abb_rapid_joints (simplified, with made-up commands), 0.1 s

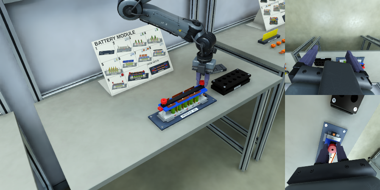R joints -43 48 -57 125 35 -61 85, -3 -198 106, 0 0 -100, 76 65 0, 26. L joints 115 -8 -125 114 -46 9 -152, 318 -39 328, 0 0 -100, 0 -100 0, 94. Torso joints 690. Base. Camera 794 -750 747, -77 24 -59, 35 93 -8
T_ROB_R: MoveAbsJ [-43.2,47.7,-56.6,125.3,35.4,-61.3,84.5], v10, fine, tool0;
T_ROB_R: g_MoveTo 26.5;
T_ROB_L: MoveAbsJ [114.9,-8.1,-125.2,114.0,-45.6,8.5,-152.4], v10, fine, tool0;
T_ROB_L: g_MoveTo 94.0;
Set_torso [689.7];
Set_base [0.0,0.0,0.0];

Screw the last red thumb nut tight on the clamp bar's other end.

T_ROB_R: MoveAbsJ [-50.0,43.1,-48.6,125.5,35.0,-60.2,103.1], v400, fine, tool0;
T_ROB_R: g_MoveTo 16.6;
T_ROB_L: MoveAbsJ [114.8,-8.1,-125.3,114.0,-45.6,8.5,-152.4], v10, fine, tool0;
Set_base [0.0,-0.1,0.0];
